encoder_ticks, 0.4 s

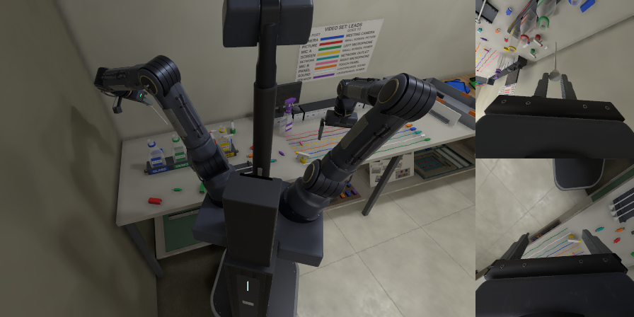R joints -3 -1 1 118 -22 66 13, 331 -252 319, 0 0 -100, 0 100 0, 110. L joints 32 -2 -39 87 35 73 -94, 297 568 420, 64 -13 -75, 20 98 0, 24. Torso joints 578. Base. Camera -536 -69 970, 70 20 -69, 24 -97 -3
2017,2034,2061,3390,1798,2801,2200,110,2406,2029,1599,3041,2446,2883,976,24,578,0,0,2048

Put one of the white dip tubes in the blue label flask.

2017,2035,2061,3390,1798,2801,2200,110,2490,2129,1534,2963,2595,2970,874,23,578,0,0,2048
